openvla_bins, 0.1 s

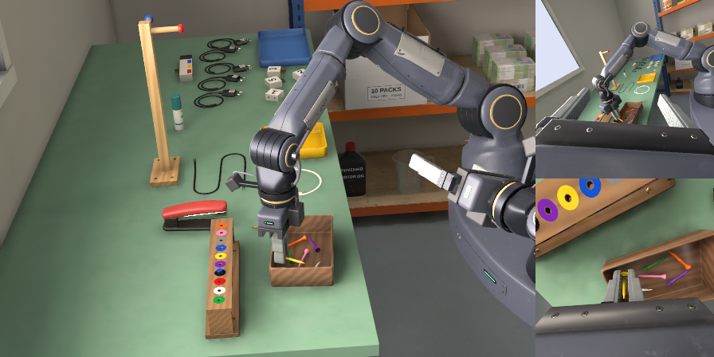R 26 143 1510, 6 86 50, 31 -50 81, 10. L 266 -15 1168, -44 -37 82, 86 11 50, 110. Camera 1789, -7 -86 -50

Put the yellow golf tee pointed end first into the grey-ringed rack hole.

126 120 124 133 119 136 18 128 128 128 128 128 128 255
